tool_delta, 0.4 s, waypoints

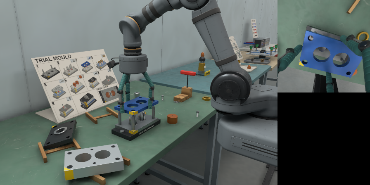R -21 311 815, 0 100 0, -36 0 93, 112. Base. Camera 411, 0 30 95, 100 1 0

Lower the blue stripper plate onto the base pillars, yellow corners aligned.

R500501509500500499491
